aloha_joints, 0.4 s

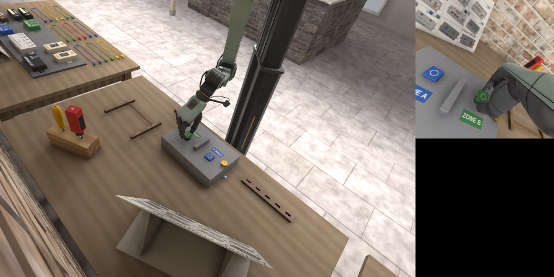R joints -72 -3 121 -19 -83 27, 265 420 95, 2 2 -100, 75 66 3, 15, tips 19 33 148, 20 81 150, 8 53 76, -14 51 68. Torso joints 731. Base. Camera 317 1163 835, -13 -69 -71, -99 2 17
[-1.263, -0.057, 2.108, -0.327, -1.456, 0.475, 0.13, 0.019, 0.033, 0.148, 0.020, 0.081, 0.150, 0.008, 0.053, 0.076, -0.014, 0.051, 0.068, 0.731, 0.000, 0.000, 0.000]

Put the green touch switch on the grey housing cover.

[-1.270, -0.062, 2.085, -0.340, -1.438, 0.484, 0.00, 0.021, 0.045, 0.146, 0.022, 0.067, 0.147, 0.008, 0.053, 0.077, -0.014, 0.051, 0.068, 0.731, 0.000, 0.000, 0.000]
